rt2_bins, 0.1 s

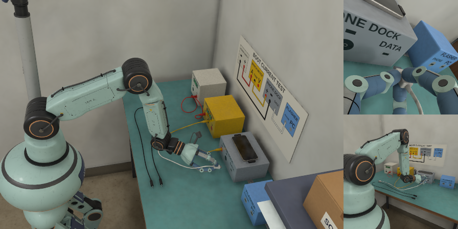R 623 -128 73, 81 -52 -27, -50 -86 13, 5, tips 0 -9 146, 10 4 147, -11 5 146. Base. Camera 220 -968 1119, 19 74 -65, 97 -23 2

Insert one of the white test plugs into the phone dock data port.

0 132 127 125 127 124 129 255 128 128 128 128 128 128 128 128 128 128 128 128
